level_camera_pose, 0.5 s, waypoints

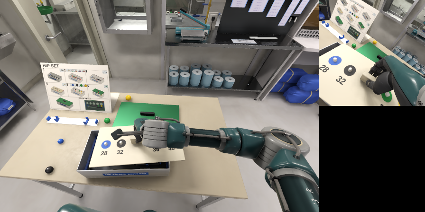R -94 509 278, -25 97 -6, -20 1 98, 10, tips 15 34 124, 20 60 125, 3 58 125, -12 56 121, -28 56 109. Base. Camera 693, 0 74 67, 100 0 0
R477627320475597494480501598010t500500500i500500500m500500500r500500500l500500500 B500500500

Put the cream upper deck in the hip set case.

R462634318474597497492501600000t500530486i499482492m501490495r500498499
